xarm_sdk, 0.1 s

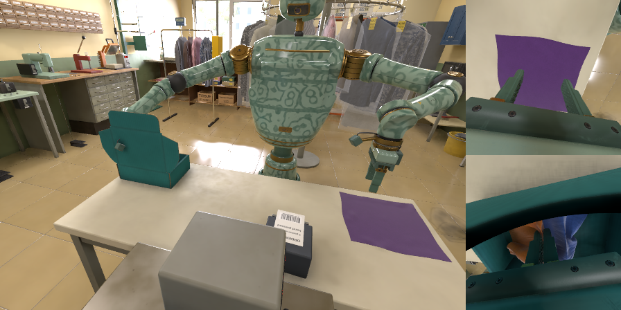R 440 -519 859, -2 30 -95, 1 -95 -30, 4. L 456 285 954, 1 -1 -100, -99 12 -1, 65. Base. Camera 1123 9 1328, -86 -22 -45, -26 96 2
right.set_servo_cartesian([439.6, -519.3, 859.3, -162.3, 0.9, 1.0])
right.set_gripper_position(27)
left.set_servo_cartesian([456.4, 285.1, 953.8, -179.5, -0.2, -96.9])
left.set_gripper_position(504)
base.move(0.0, 0.0, 0.0)

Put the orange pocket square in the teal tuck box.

right.set_servo_cartesian([439.2, -531.5, 857.8, -162.1, 0.8, 1.0])
right.set_gripper_position(166)
left.set_servo_cartesian([456.3, 285.6, 953.6, -179.5, -0.3, -96.9])
base.move(0.0, -0.1, 0.0)
